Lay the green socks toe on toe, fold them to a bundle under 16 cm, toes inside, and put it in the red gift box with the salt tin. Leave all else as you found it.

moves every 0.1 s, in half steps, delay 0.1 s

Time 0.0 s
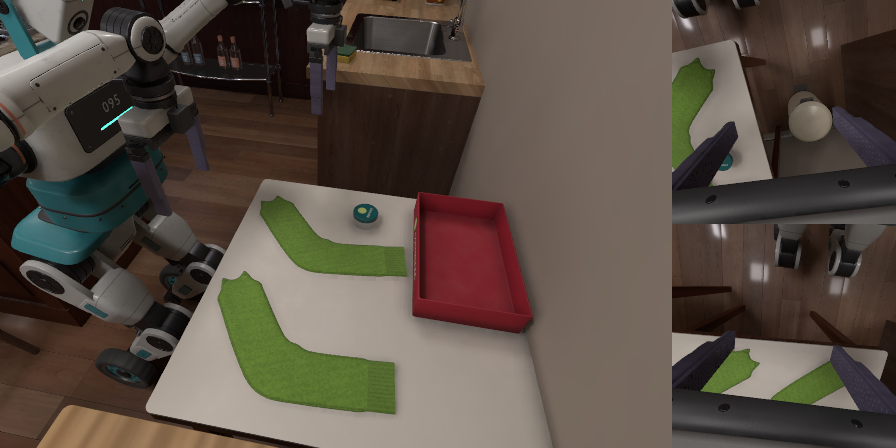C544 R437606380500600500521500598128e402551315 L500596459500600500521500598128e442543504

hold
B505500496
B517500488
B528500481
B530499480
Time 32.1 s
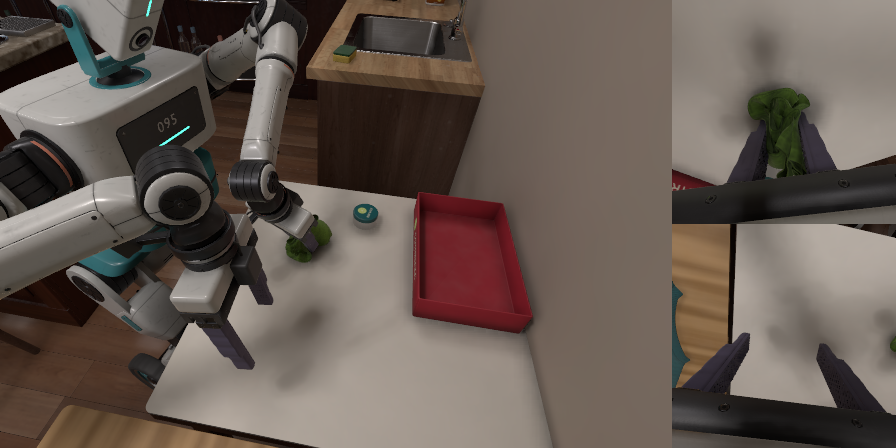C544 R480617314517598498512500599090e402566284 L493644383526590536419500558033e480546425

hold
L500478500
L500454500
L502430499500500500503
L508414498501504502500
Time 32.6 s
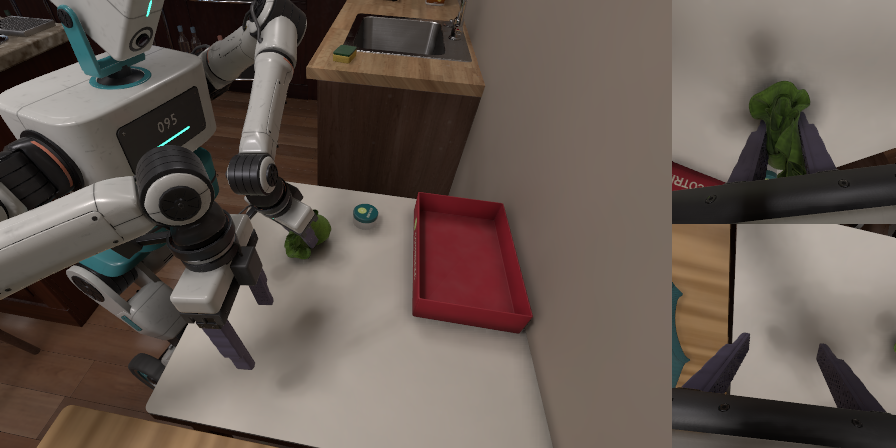C544 R480617314517598498511500599090e402566284 L493637383526590535419500558033e479543427

L527414496499512503500
L549426491497522504500
L567452487496530506500
L577478484496534506497
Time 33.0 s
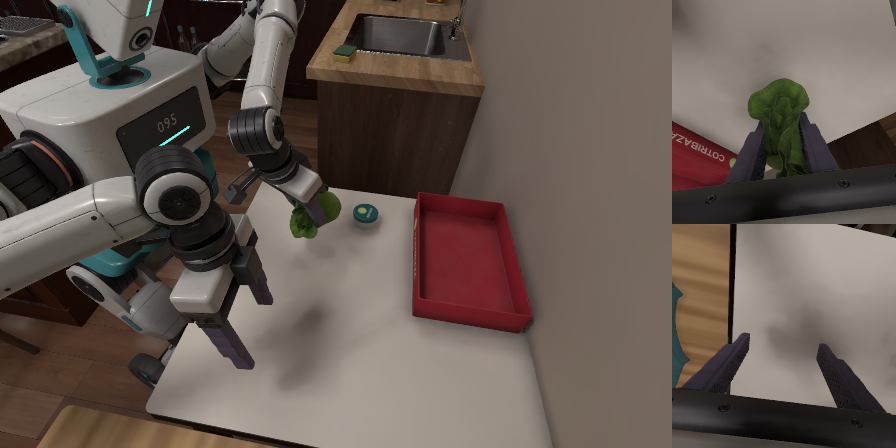C544 R480617314517598498511500599090e402566284 L501619381528591531427500568036e480539434

L581494482497536504500
L581500482496538502496
L579502483496538502500
L581502484498538501500
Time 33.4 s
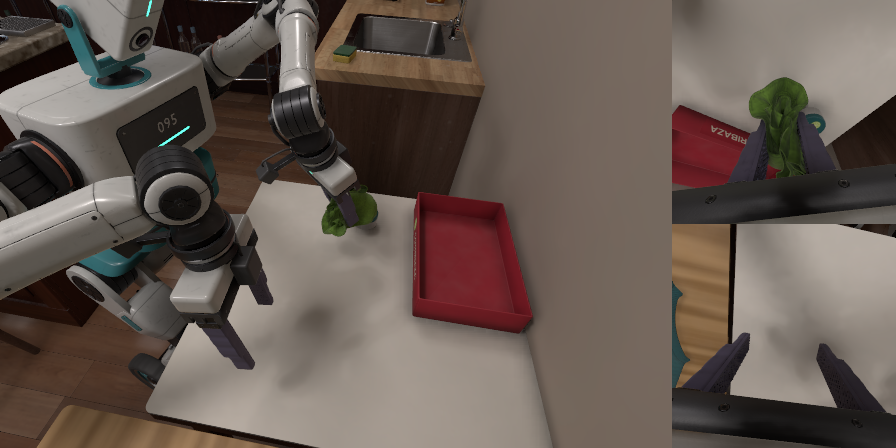C544 R480617314517598498512500599090e402566284 L519618378531593520448499586032e486544438

L581502484499538498500
L581502482499538498500e515520508
L581502482498538496503e514520506
L581500482498538496500e516526505
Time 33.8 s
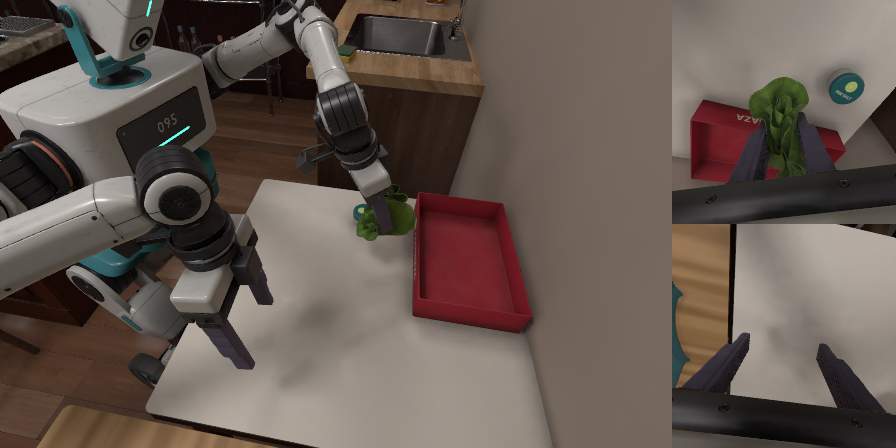C544 R480617314517598498512500599090e402566284 L537618374535593509475500597032e490549440

L581502482498538496500e515528504
L581502482499538494500
L581500482500538491497
L576500482500538491500
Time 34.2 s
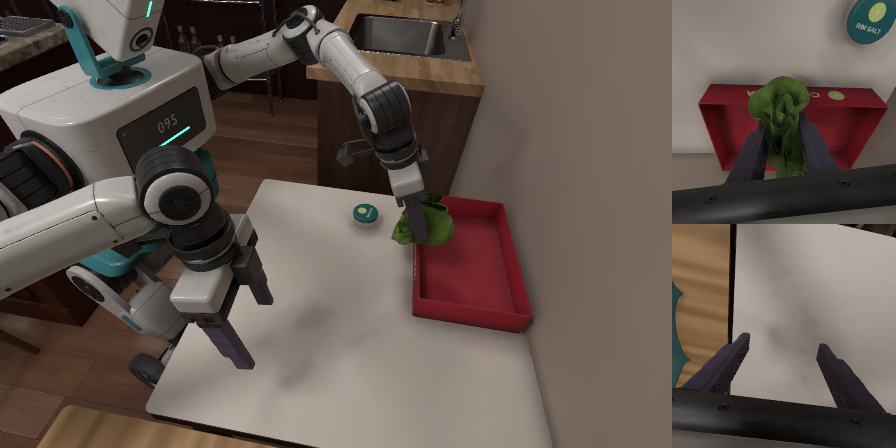C544 R480617314517598498512500599090e402566284 L555619371539592498504501600035e494556439

L566502485501532493500
L552500488499524494496
L528500493500514496500
L508500498501504497503
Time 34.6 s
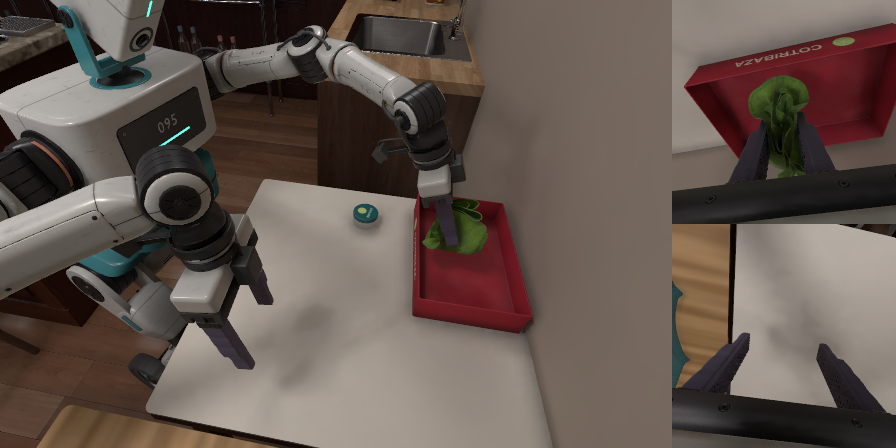C544 R480617314517598498512500599090e402566284 L568619368542590489525500597032e495562436

hold
L500498500
hold
hold
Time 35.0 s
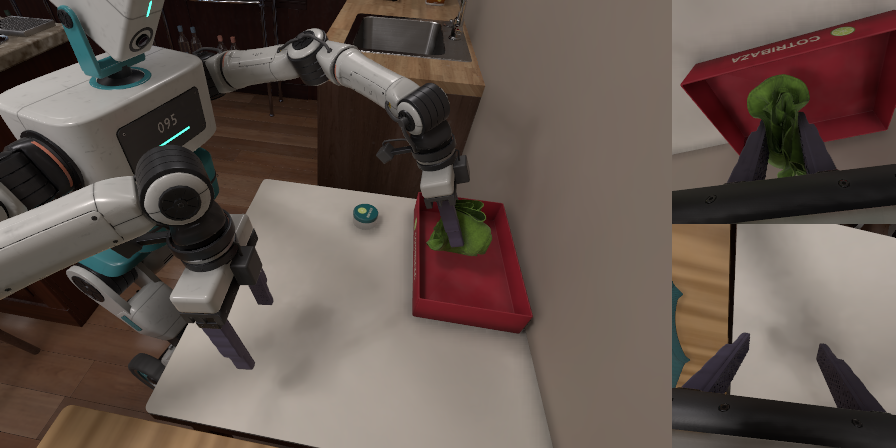C544 R480617314517598498511500599090e402566284 L568619368542590489526500597035e495562435

L500500500
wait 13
L500516500
L500534500
L497554499
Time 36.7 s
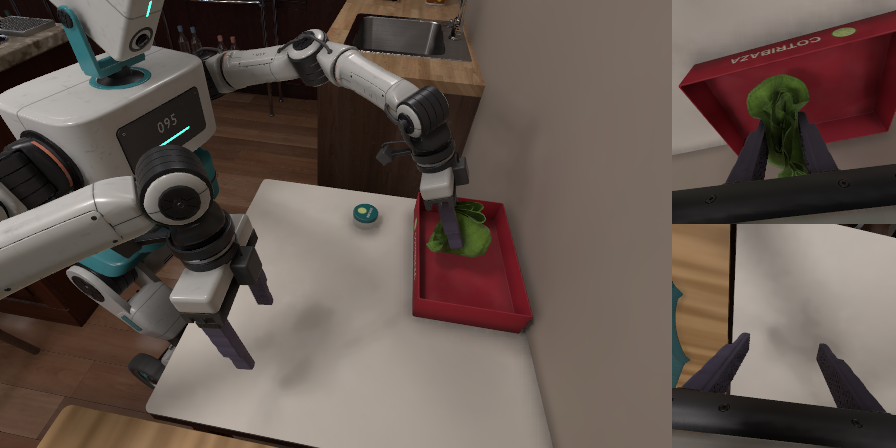C544 R480617314517598498512500599090e402566284 L568623368542590489525500597035e496564436

L498562496499498498500
L504562498
L508556498
L510546497
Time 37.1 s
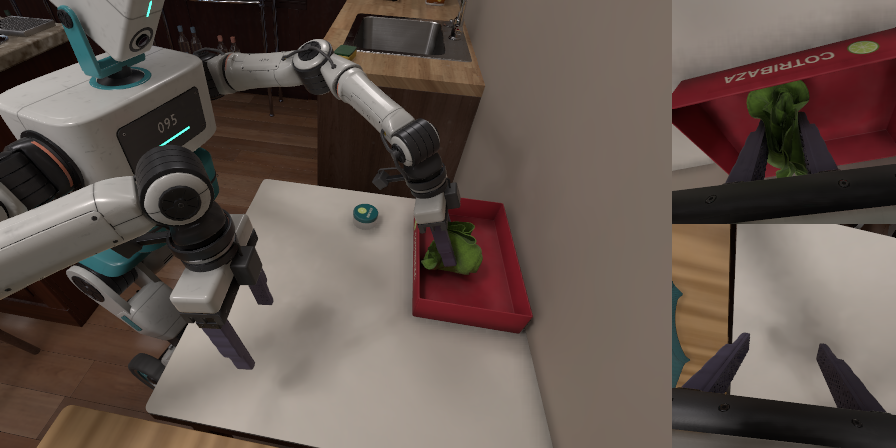C544 R480617314517598498512500599090e402566284 L569636367543590489525500597035e497569436

L509534496500500500540
L505518497500500500540
L502508499500500500540
L500502500500500500540
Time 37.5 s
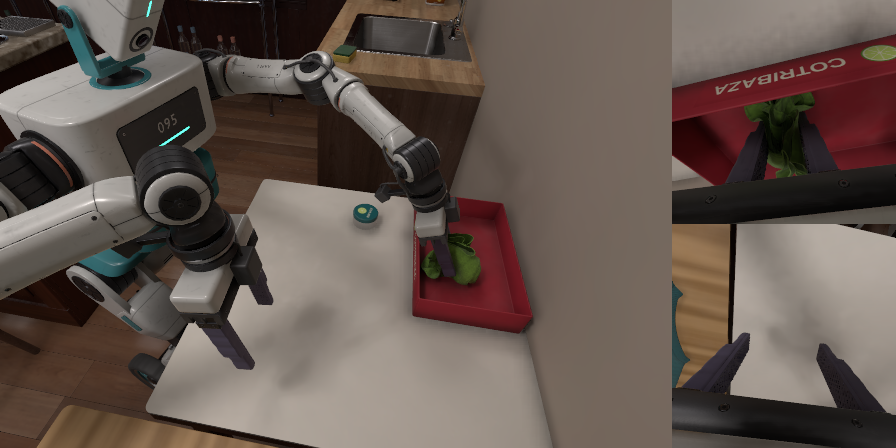C544 R480617314517598498512500599090e402566284 L570641367543590489524500597045e497573435

L500502500500500500540
L500500500500500500540
L500498500500500500531
hold
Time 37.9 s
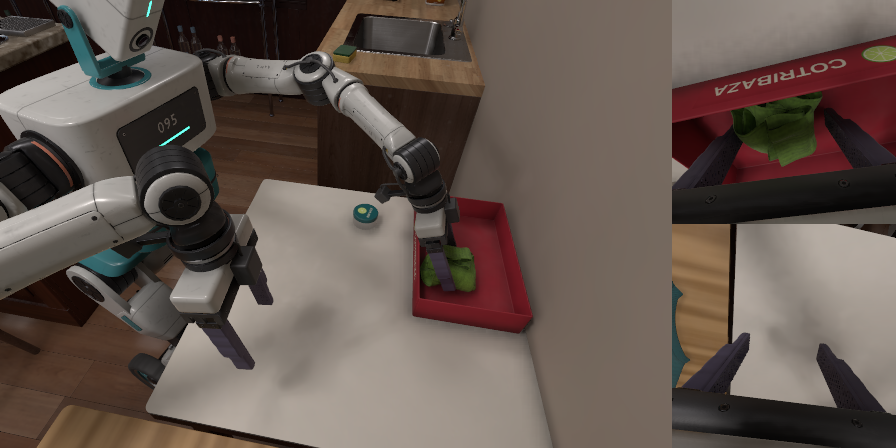C544 R480617314517598498512500599090e402566284 L570641367543590490524500597116e497573435

hold
L500500500
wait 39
L495480503
L487458504
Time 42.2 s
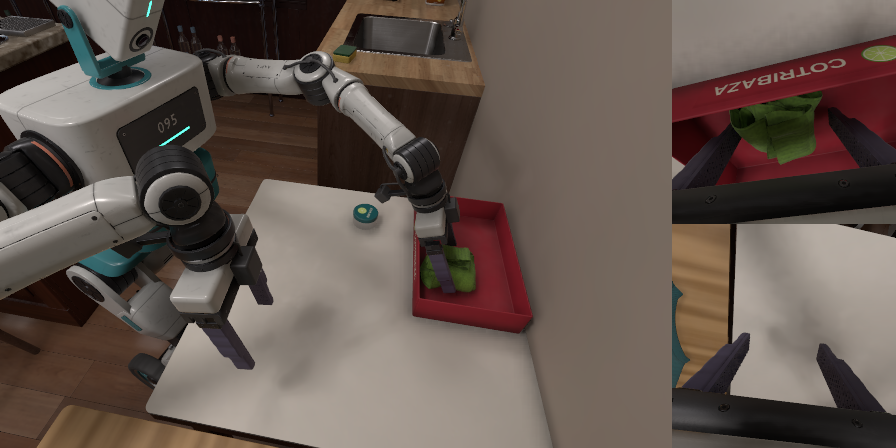C544 R480617314517599498512500599090e402566284 L570640367543590489524500597116e498571435

L477432507
L466418512501500502474
L448430530499498503500
L433456549499496503500e497432575
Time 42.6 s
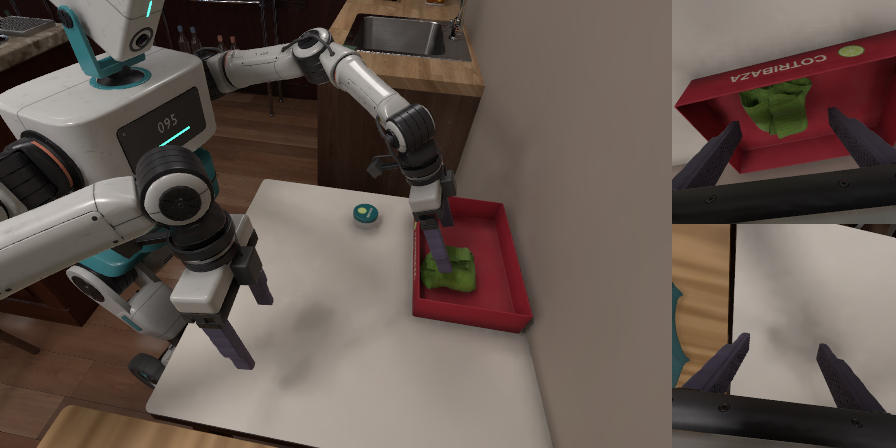C544 R480617314517598498511500599090e402566284 L562624371542590489524500597116e497559444

L425480564502496504500
L420496569503494505500
L421502571501494506500
L419502571501494506500
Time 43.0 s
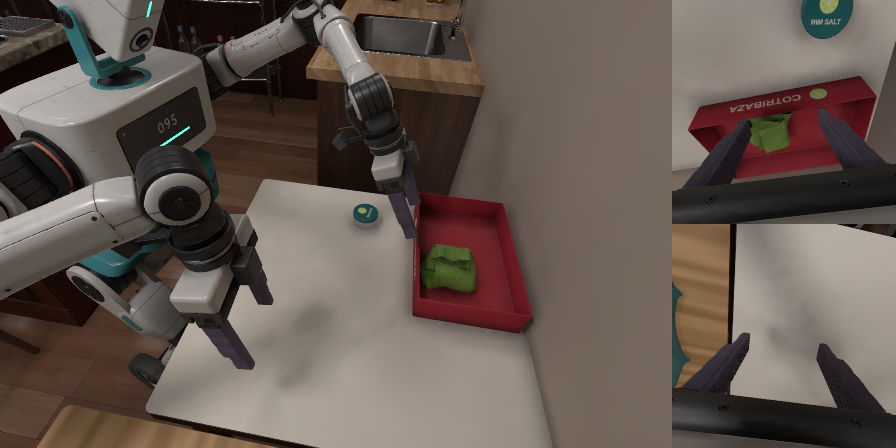C544 R480617314517598498511500599090e402566284 L545621385541591491520501598090e495548462

L419506571504494507500e484472566
L423514570504494507500e483478560
L429530564503494505500
L439544557503494505500
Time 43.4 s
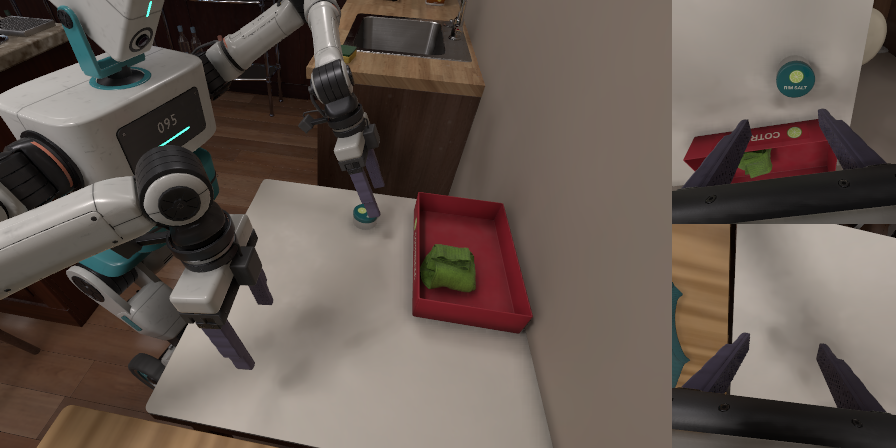C544 R480617314517598498511500599090e402566284 L528624400539592493516500599090e492544477

L469548536
L497544513
L505530502
hold
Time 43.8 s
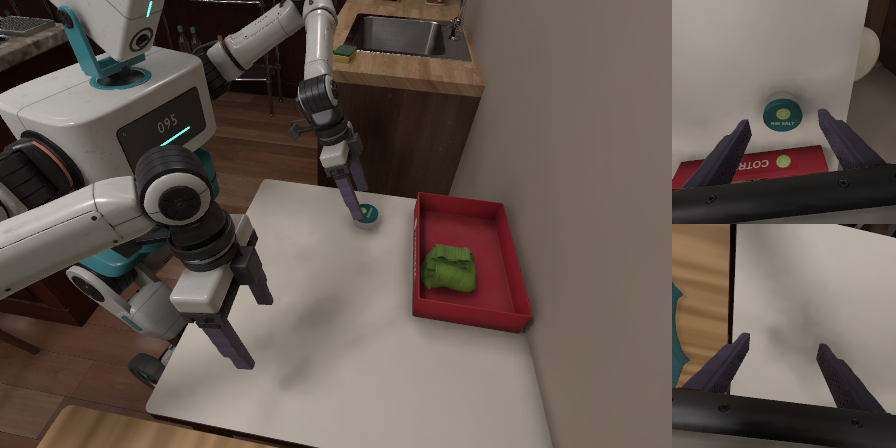C544 R480617314517598498512500599090e402566284 L524633404537593495515500599090e493547479

hold
hold
L508518498
L516536496
L520544495498502501500
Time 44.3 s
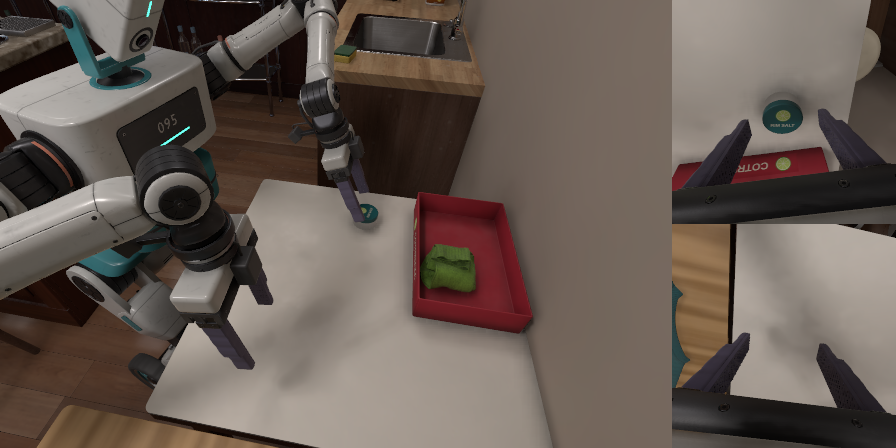C544 R480617314517598498512500599090e402566284 L525636404537593495515499599090e495549478

L520538495e511516490
L513522498
hold
L500500500
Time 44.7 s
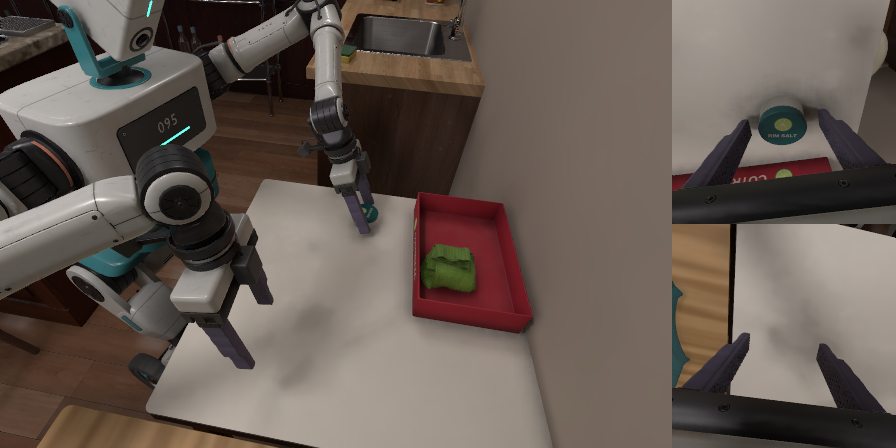C544 R480617314517598498511500599090e402566284 L529642403537593494515500599090e496551477

hold
L500500500500500500460
L500500500500500500460
L500500500500500500460
L500500500500500500461
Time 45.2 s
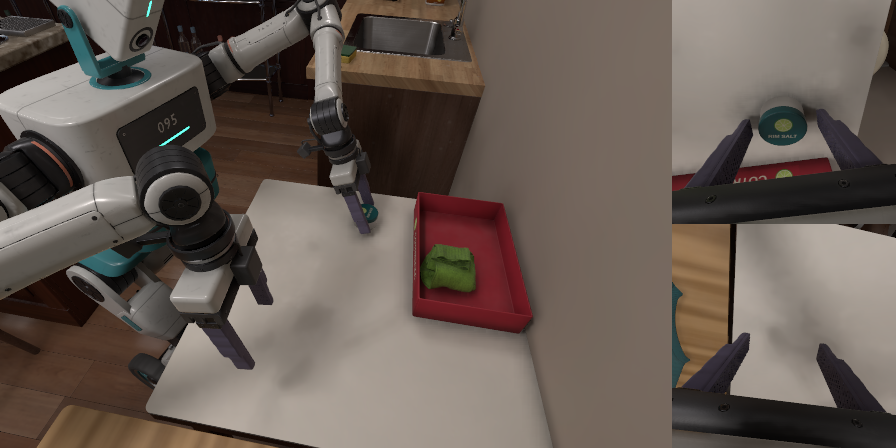C544 R480617314517598498511500599090e402566284 L529642403537593494516500599065e496551477

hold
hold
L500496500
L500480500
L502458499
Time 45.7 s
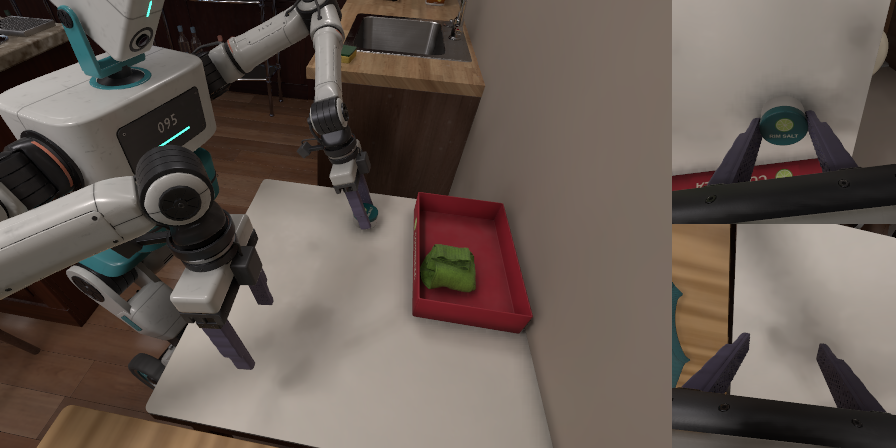C544 R480617314517598498512500599090e402566284 L529640404537593494516500599058e496550477

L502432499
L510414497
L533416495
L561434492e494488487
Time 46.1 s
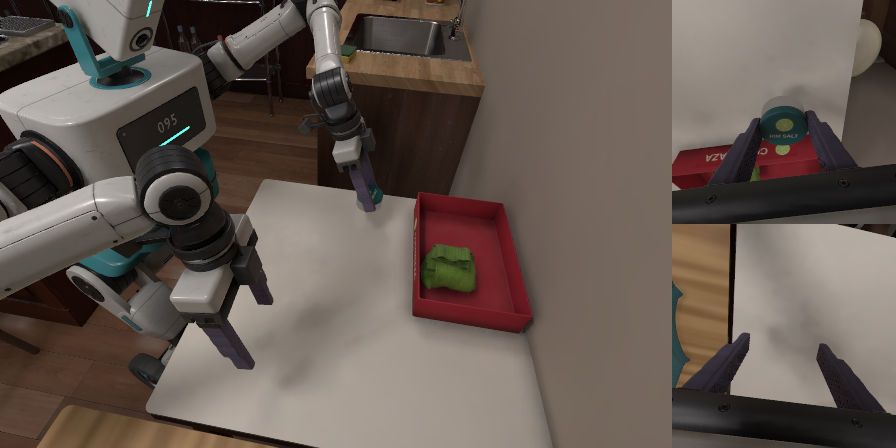C544 R480617314517598498512500599090e402566284 L532624403537593494516500599058e493546479

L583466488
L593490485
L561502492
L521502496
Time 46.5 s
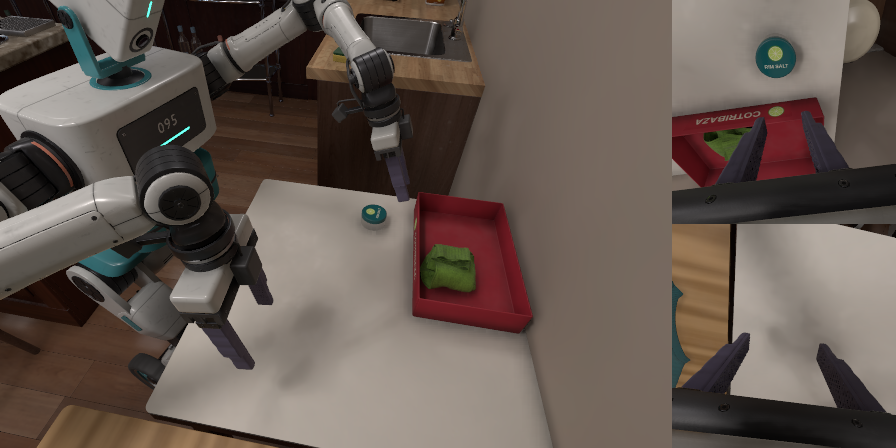C544 R480617314517598498512500599090e402566284 L549619401536593494515500599048e495548473

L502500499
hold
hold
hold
